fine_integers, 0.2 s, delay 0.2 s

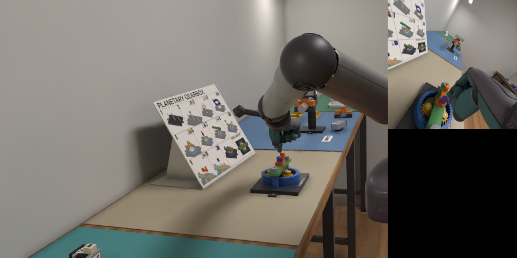R 457 -155 110, 14 -32 -94, 13 -93 33, 0, tips 21 44 80, 17 48 125, 6 43 75, -10 40 66, -23 39 60. Camera -91 1127 467, 54 -82 -20, -84 -53 -8
45722,-15487,11047,27952,2170,1642,0,2135,4443,8014,1720,4772,12451,620,4340,7471,-1033,4046,6613,-2268,3906,6016

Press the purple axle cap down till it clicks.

45802,-15461,9297,28008,2165,1700,0,2128,4442,8009,1723,4805,12484,618,4338,7460,-1035,4046,6603,-2228,3866,6064
